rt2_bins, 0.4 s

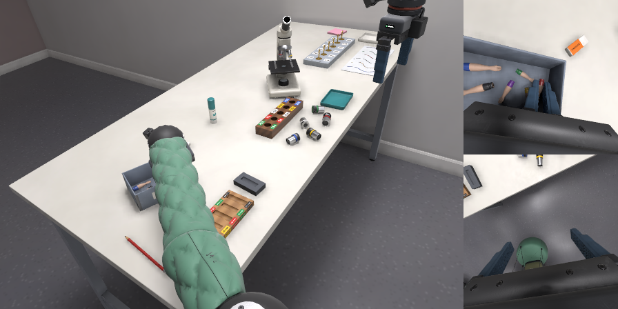R 763 -325 308, 0 0 -100, 0 -100 0, 110. L 1165 47 23, 45 -28 -85, -29 -95 16, 9. Camera 497 421 641, 59 -53 -61, -71 -70 -8

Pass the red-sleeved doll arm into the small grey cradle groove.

0 129 129 127 128 128 128 9 128 128 129 128 128 128 238
